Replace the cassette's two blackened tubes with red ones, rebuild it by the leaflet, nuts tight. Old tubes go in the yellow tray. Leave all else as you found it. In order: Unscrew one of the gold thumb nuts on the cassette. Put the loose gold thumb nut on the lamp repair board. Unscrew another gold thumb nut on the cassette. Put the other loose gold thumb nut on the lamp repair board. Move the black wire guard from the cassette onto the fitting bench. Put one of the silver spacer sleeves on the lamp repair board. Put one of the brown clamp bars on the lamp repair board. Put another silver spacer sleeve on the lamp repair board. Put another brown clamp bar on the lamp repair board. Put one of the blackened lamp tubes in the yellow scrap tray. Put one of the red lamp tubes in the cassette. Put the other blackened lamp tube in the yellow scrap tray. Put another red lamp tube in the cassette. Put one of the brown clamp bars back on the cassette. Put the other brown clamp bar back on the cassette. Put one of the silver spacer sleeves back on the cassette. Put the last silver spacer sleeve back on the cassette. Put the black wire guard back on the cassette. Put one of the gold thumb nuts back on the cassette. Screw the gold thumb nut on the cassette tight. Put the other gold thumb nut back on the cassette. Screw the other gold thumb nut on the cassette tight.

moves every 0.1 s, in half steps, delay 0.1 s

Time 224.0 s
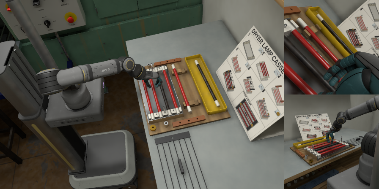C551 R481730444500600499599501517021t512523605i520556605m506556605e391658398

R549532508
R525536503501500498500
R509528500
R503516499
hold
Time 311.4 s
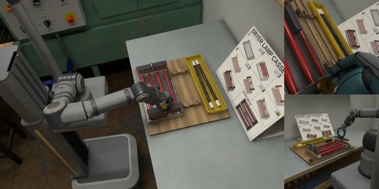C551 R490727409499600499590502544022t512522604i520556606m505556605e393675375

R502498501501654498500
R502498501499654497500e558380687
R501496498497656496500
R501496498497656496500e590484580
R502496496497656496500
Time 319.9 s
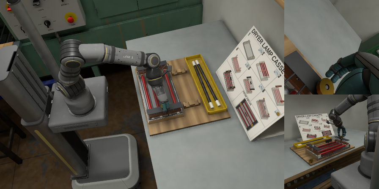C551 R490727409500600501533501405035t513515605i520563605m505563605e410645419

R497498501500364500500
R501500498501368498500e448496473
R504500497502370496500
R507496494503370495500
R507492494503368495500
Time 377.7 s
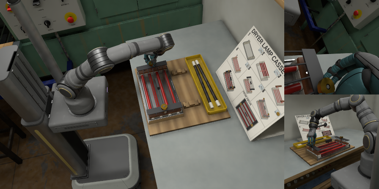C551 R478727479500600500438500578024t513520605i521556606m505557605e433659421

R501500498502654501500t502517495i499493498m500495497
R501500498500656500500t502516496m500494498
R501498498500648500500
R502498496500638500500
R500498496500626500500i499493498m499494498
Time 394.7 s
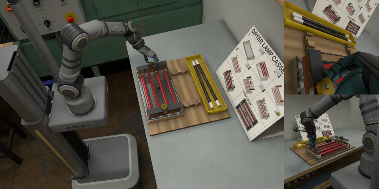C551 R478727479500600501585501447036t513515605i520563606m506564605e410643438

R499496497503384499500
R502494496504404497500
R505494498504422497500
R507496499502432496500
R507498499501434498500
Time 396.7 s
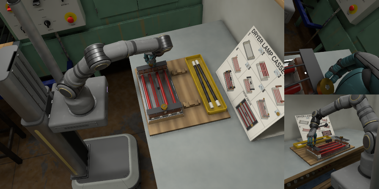C551 R478728479500600501432500574028t513519605i520559606m506560605e433659424

R500500500499476502500t499500500i500494500m500495500
Rt499504499i500498499m500499500
Rt500510497i500496498m499498498
R501500498t500516496i499494498m499495498
Rt500516496i499493498m500494498
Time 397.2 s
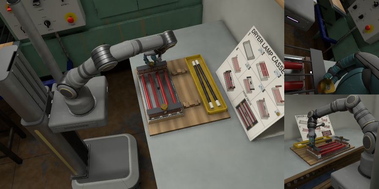C551 R478728479499600500418499557023t514522605i520556605m505557605e437663427

R498498499500510500500t501520493i499490497m500491497
R500498500500532500500t501523492i498488496m500490496
R498498499500562500500t501524491i498487496m499489496
R497498501500596500500
R499498502500620500500
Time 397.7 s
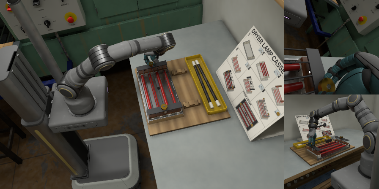C551 R478728479500600500435500576020t513523604i520555605m505557605e433658424

R500498500500636500500
R500498500500640500500
R501498498500642500500
R503498499500634500500
R504498497500616500500
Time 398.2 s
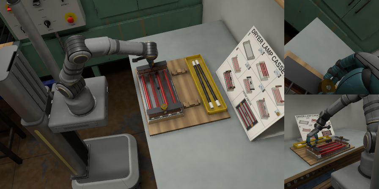C551 R478728479500600500512500599020t512522604i520554605m505556605e417646424

R502498496500598500500
R502498496500584500500
R502498496500580500500
R502498496498578499500
R502498496498576499500
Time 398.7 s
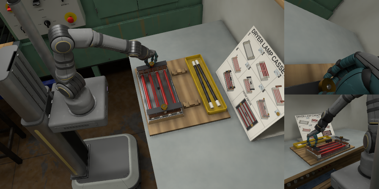C551 R478728480499600500570500572020t512523604i520555605m505557605e401640433

R502498496500570500500
R502498496500566500500
R500498496500564500500
R500498496500566500500
R500498496498568499500
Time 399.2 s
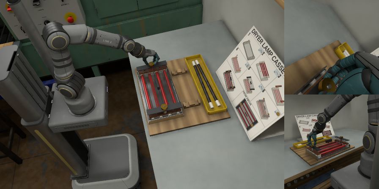C551 R478728480499600501595501533020t512524604i520555605m505558605e395639437

R503498495498572499500t504522492m500487495
R503498495498576499500
R503496495498578499500
R501498494496580498500
R501498494496580498500
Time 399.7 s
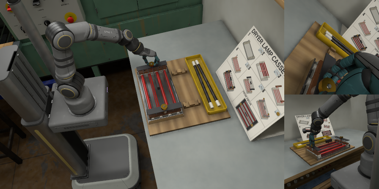C551 R478728480499600502598501480020t512524604i521555605m506558605e400640438

R501498494496570498500
R501498494497554501500
R499498493497540501500e539512503
R499498493497532501500
R499498493497530501500t507522492
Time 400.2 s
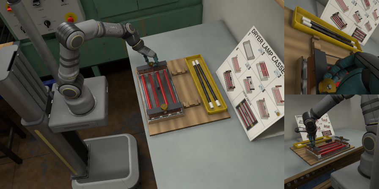C551 R478728480500600501584500446020t510524604i521555605m506558605e409642440

R499498493497528501500
R499498497500500500500
hold
hold
Rt508523492
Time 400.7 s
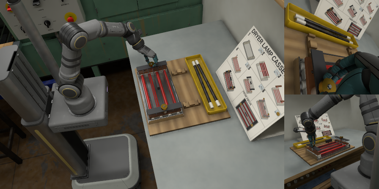C551 R478728480501600501582500442020t511524604i521555605m506558605e411643440

hold
Rt507521493m499488495
R498498495497496501500t503509497i499495498m500494498
R497498492496490503500t499500500i500501500m501500500
R498496490496488503500t499499500m500501500
R498496490496488503500t499498500i500501500m500501500
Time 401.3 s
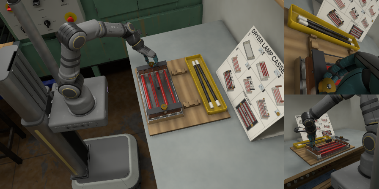C551 R478728480501600501584500446023t512522604i521557605m506559605e410643440

R499496493t500498500i500501500m499502500
R501494494t500497500i499503500m500504500
R500478496499494502500t500492500i499507500m500505500
R499452497500486500500t501494500m500503500
R487420498500472500500m500501500
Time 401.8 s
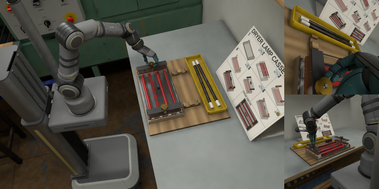C551 R478726479499600500587500450035t512516604i520563606m506564605e408642439

R472392498500456500500i500500499
R446384497499444502500i500499500
R422388496500436500500
R417410498500434500500
R425434500503432499500
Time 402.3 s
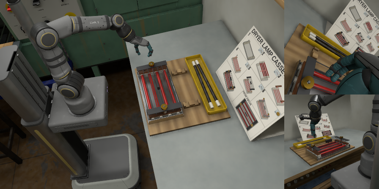C551 R469707479499600499598500479038t513514604i520564606m506565605e383639441

R450460498502446501500
R472480498502466501500
hold
hold
hold
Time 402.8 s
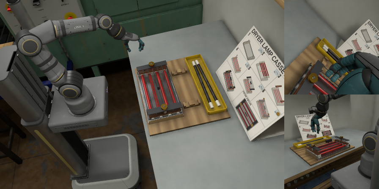C551 R461700479500600500600500507038t513514604i520564606m506565605e367641437

hold
hold
hold
hold
R504502497
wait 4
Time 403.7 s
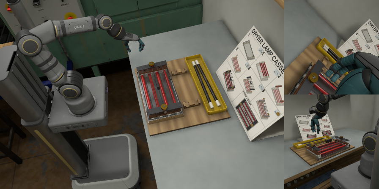C551 R461700479500600500600500507038t513514604i520564606m506565605e367641437

hold
hold
hold
hold
hold
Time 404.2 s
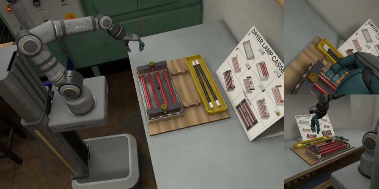C551 R461700479500600500600500507038t513514604i520564606m506565605e367641437

done
